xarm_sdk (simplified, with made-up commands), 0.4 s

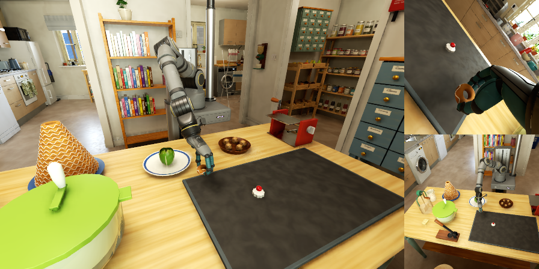R 567 -159 82, 0 0 -100, 98 20 0, 37, tips 12 10 105, 18 60 105, 3 59 105. Base. Camera 1023 -360 433, -84 36 -41, 39 92 -1
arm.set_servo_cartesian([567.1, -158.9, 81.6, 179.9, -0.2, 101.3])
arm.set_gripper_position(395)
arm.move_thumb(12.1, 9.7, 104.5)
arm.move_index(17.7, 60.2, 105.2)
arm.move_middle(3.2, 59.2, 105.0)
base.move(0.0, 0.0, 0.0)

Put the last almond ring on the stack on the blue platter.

arm.set_servo_cartesian([518.9, -242.6, 129.2, 180.1, -0.4, 85.2])
arm.set_gripper_position(237)
arm.move_thumb(13.4, 27.8, 101.6)
arm.move_index(17.0, 48.4, 102.4)
arm.move_middle(3.4, 55.4, 103.6)
base.move(0.0, -0.2, 0.0)
